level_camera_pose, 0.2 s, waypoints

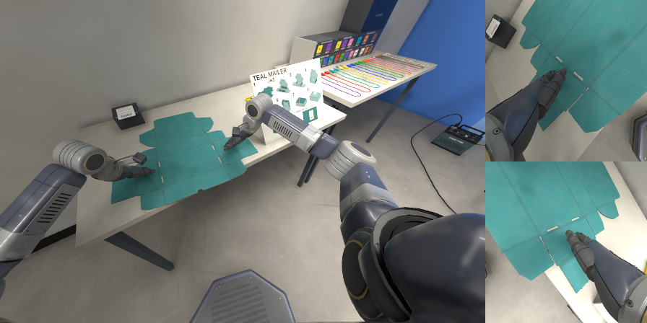R 7 495 487, 24 95 -18, -76 30 58, 31, tips 55 104 74, 27 143 97, 4 156 99, -18 145 98, -40 123 85. L -359 496 301, 6 95 -29, 21 -30 -93, 31, tips 55 -104 75, 27 -143 96, 3 -156 99, -18 -145 97, -40 -123 85. Base. Camera 1296, 0 74 67, 100 0 0
R502624372524595482424530558031t500500500i500500500m500500500r500500500l500500500 L410624325506595471521470407031t500500500i500500500m500500500r500500500l500500500 B500500500

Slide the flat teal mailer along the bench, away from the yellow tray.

R502626371525595481425532557030t501500500m500497503r500499500 L410626325507595469521468407030m500503503
